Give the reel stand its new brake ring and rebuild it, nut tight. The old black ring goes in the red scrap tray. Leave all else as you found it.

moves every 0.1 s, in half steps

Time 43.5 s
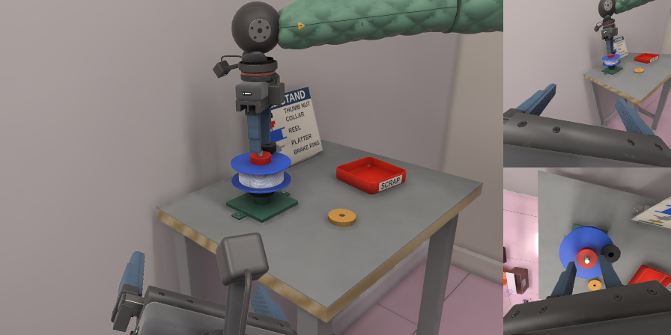C523 R501574446500600500547500588042e629513450 L485564332479517596589544512110e506660212

R502498500502614500500e486508498
R502498500502612500500e486512500
R502498498500578500500
hold
R502496498500506500500
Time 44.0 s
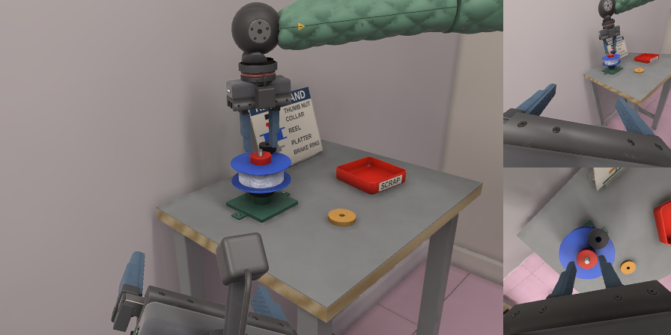C523 R501574446500600500595500531042e628512450 L485564332479517596589544512110e506660212

R504498501500500500487
hold
hold
hold
R502496498500496500500
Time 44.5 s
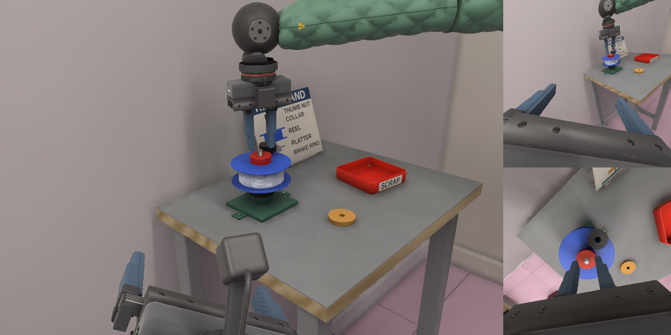C523 R502574446500600500595500531029e629512450 L485564332479517596589544512110e506660212

R502496498500462500500e486518502
R502496498500420500500e487528506
R502498500500396500500e487534508
R502498500500388500500
R502496500500386500500
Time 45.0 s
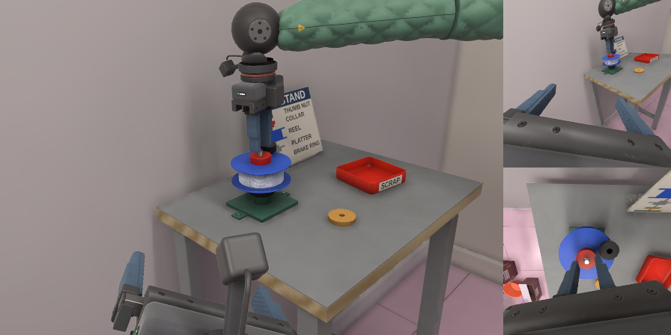C523 R501575446501600500545500590029e628516451 L485564332479517596589544512110e506660213

R502494498500386500500
R502492498500388500500
R502492498500388500500
R502492498500388500500
R502494500498388500500
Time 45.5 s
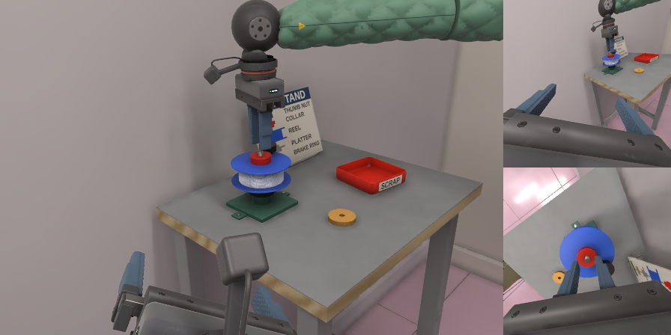C523 R501573446500600501447500585029e628517452 L485564332479517596589544512110e506660213

R502496500498422500500
R502496500500468500500
R502496498
hold
R502498498500500502521
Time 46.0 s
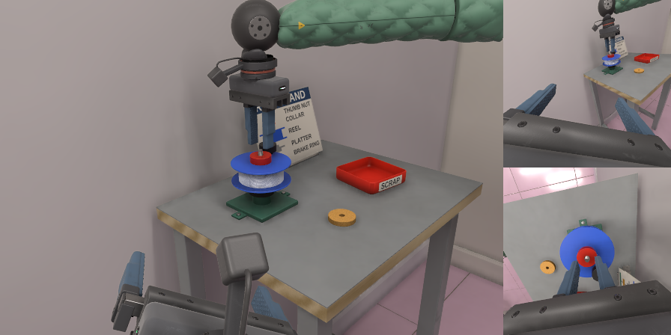C523 R501573446500600500428500569029e628518452 L485564332479517596589544512110e506660213

R505498509500496502500e490498496
R511498520500490500500e493486493
R515498533500484500500e496476489
R518500541500480500500e497480491
R516498539500482500500e497492495
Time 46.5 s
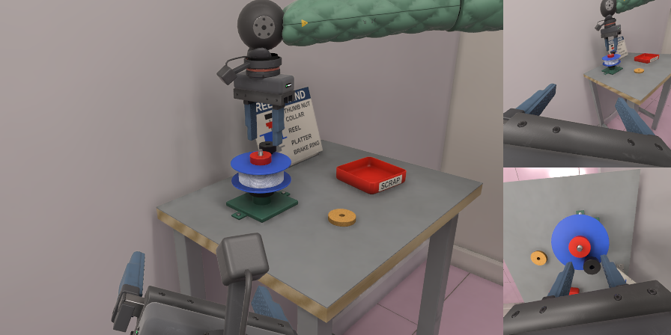C523 R504574454500600500420500560050e631512451 L485564332479517596589544512110e506660213

R511500530500488500500
R507498517500492500500
hold
hold
hold
R502510498500498500500
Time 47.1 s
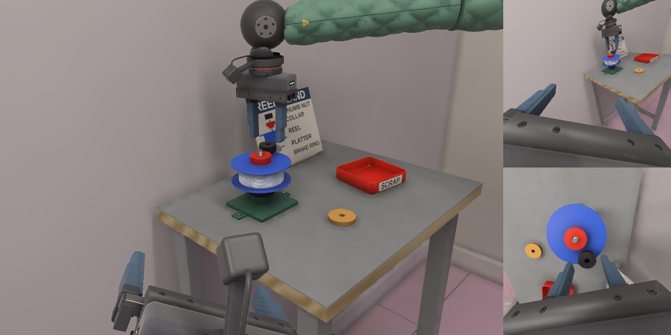C523 R505574457500600500417500556050e632512451 L485564332479517596589544512110e506660213

R502522498
R502528498500498500500
R502522498
R502512498
hold
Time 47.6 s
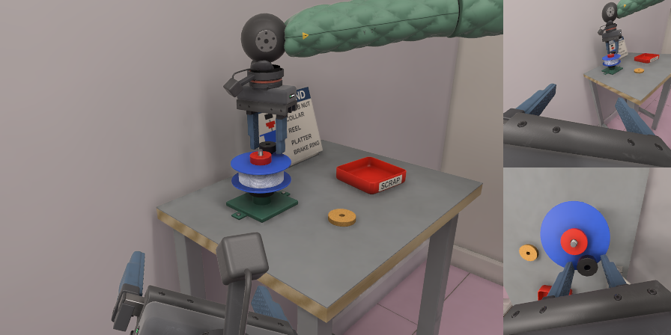C523 R505580457500600500416500555050e632514451 L485564332479517596589544512110e506660213

hold
R502498498500500500479
hold
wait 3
R502496500500500500494
hold
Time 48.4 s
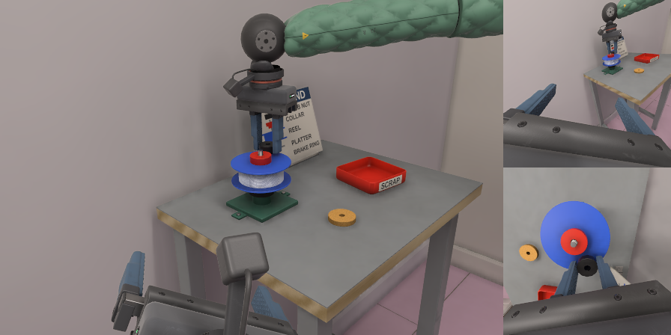C523 R505580457500600500416500555034e632514451 L485564332479517596589544512110e506660213

hold
hold
R509484497500502502500 L501500516500504498500
R515472492500508502500 L500504535499510496500
R533474487500518500500e516494503 L500508559497518493500
R550486482500526500500e531498509 L498512575498522489500
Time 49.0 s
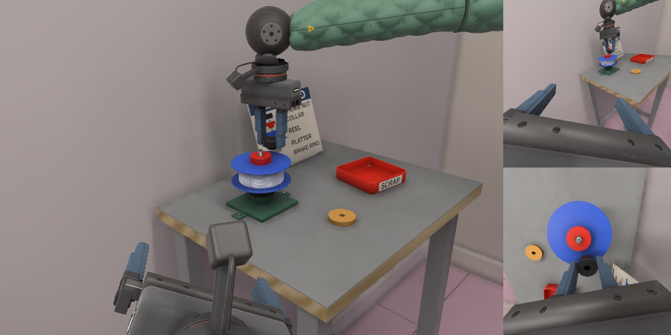C523 R508576455500600500420500560034e635512452 L485565339486518597591541505110e504659217

R564496478500534500500e547498512 L499514593498526488500
R571504475500536500500e549500512 L500514599496528487500
R573506474500538500500 L499516603496530487500
R571510473500538500500 L498516601496530487500e487488589
R569510473498540500500 L496516599496530485500e493488592
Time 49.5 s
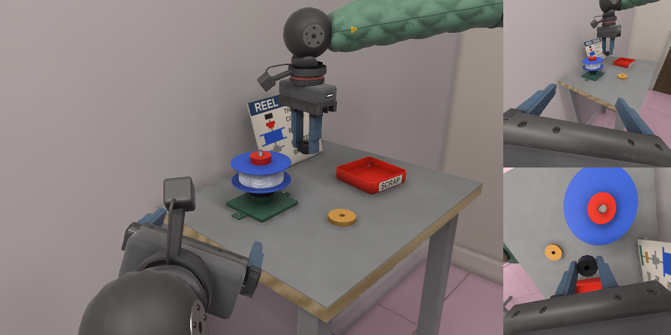C523 R525578449499600501443499582034e652510455 L484570364513522597593530480110e500656237

R572512471498540498500 L496514601496532485500e492484596
R572510471500538500500 L496514599496530487500e495480594
R572510471500538500500 L498516601496530487500
R570510471500538500500 L498514599498530486500
R570516471500540498500e542480493 L494514598498530486500
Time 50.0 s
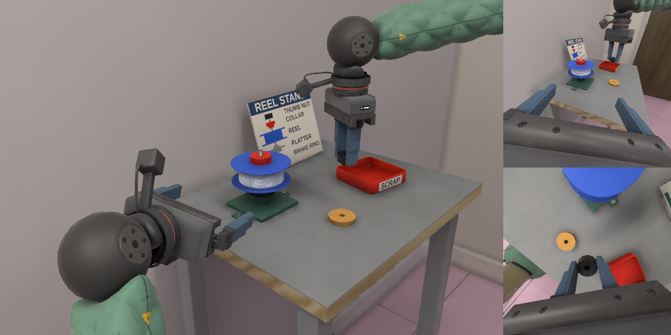C523 R544582443499600500475500597034e669509456 L483574392543521588587517453110e498650262

R570524471500540498500e542480491 L495516594496528487500
R568532471498538500500e543500499 L497514595496528487500
R563550474498534500500e537522508 L501516595496528487500
R554564478500530500500e525528510 L506518596496526487500
R537568486500520500500e506528511 L515522596498524489500
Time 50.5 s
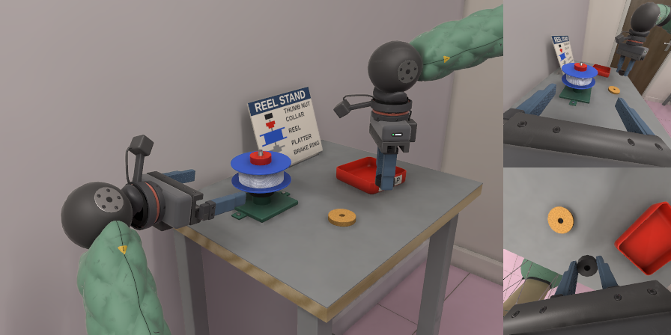C523 R561593436500600500508500600034e683509455 L483579418567517572573505432110e499639287

R520558491500510500500e492524511 L522524591497520491500
R507538493500504500500e483514507 L530522576499514494500
R503524494502502500516e481512505 L536522563499510496500
R501510496 L534518542
L526510525
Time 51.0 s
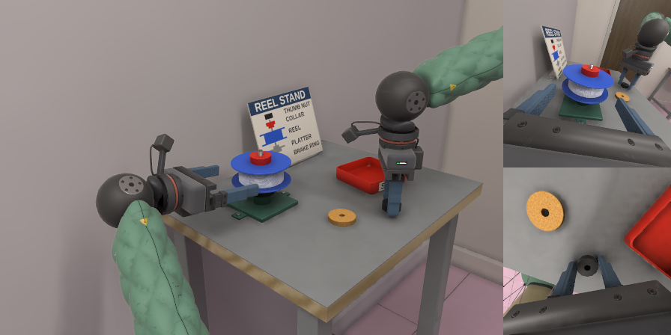C523 R563604436500600500513500599050e683512457 L490586437577514563563500423110e505633304

L515504509
L506498501
hold
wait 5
R499496496 L501494494
R497496495
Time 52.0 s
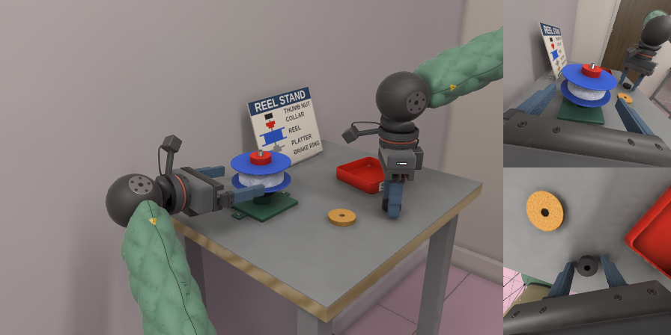C523 R563604435500600500513500599050e683512457 L492587439576514563564500423110e506633304

hold
hold
hold
L511496506
L522498516
